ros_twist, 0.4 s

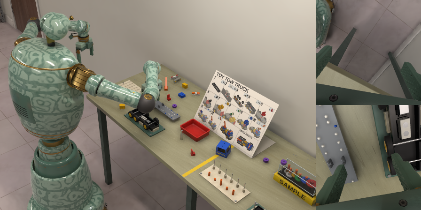R 454 -338 97, -1 0 -100, -98 18 1, 72. L 479 243 151, 0 0 -100, 98 19 0, 110. Base. Camera -928 -1592 1410, 61 54 -58, 66 -75 0

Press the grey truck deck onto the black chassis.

right_twist: {linear: {x: 0.130, y: -0.107, z: -0.043}, angular: {x: -0.02, y: -0.01, z: 0.00}}
right_gripper: {position: 0.072}
left_twist: {linear: {x: 0.000, y: 0.000, z: 0.000}, angular: {x: 0.00, y: 0.00, z: 0.00}}
left_gripper: {position: 0.110}
cmd_vel: {linear: {x: 0.000, y: 0.000}, angular: {z: 0.000}}
